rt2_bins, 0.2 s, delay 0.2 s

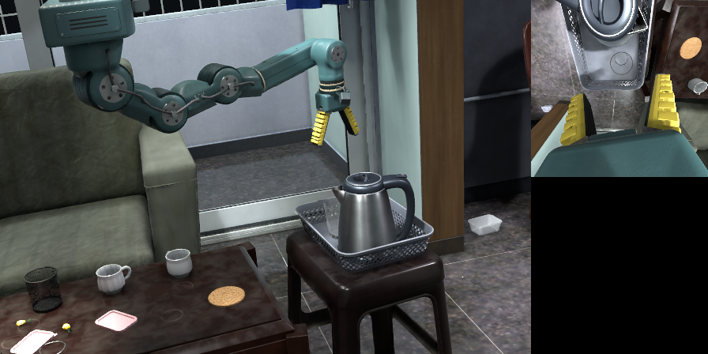R 556 170 833, 0 0 -100, -93 -36 0, 92. Base. Camera 89 -1492 1396, 15 92 -35, 97 -20 -10

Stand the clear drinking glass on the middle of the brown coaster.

0 128 128 115 128 128 128 0 128 128 128
